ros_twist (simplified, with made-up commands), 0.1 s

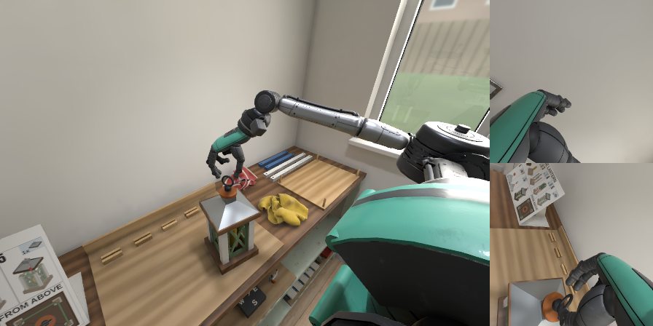R 433 -346 355, 0 -1 -100, 76 65 -1, 35, tips 14 22 124, 21 72 125, 4 73 125, -12 51 91, -22 42 51. L 464 295 645, 22 -97 2, -97 -22 -9, 96, tips 15 12 123, 21 -106 124, 4 -106 125, -13 -107 122, -28 -104 102. Base. Head -44 30. Camera 69 -63 654, 62 -60 -50, -69 -72 1

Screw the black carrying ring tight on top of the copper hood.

right_twist: {linear: {x: -0.015, y: -0.020, z: 0.006}, angular: {x: 0.02, y: 0.03, z: 1.80}}
right_gripper: {position: 0.035}
right_thumb: {thumb_x: 0.000, thumb_y: 0.000, thumb_z: 0.000}
right_index: {index_x: 0.000, index_y: 0.000, index_z: 0.000}
right_middle: {middle_x: 0.000, middle_y: 0.000, middle_z: 0.000}
right_ring: {ring_x: -0.001, ring_y: 0.000, ring_z: 0.013}
right_little: {little_x: 0.000, little_y: 0.000, little_z: 0.000}
left_twist: {linear: {x: 0.000, y: 0.000, z: 0.000}, angular: {x: 0.00, y: 0.00, z: 0.00}}
left_gripper: {position: 0.096}
left_thumb: {thumb_x: 0.000, thumb_y: 0.000, thumb_z: 0.000}
left_index: {index_x: 0.000, index_y: 0.000, index_z: 0.000}
left_middle: {middle_x: 0.000, middle_y: 0.000, middle_z: 0.000}
left_ring: {ring_x: 0.000, ring_y: 0.000, ring_z: 0.000}
left_little: {little_x: 0.000, little_y: 0.000, little_z: 0.000}
cmd_vel: {linear: {x: 0.000, y: 0.000}, angular: {z: 0.00}}
head: {pan: 0.00, tilt: 0.00}
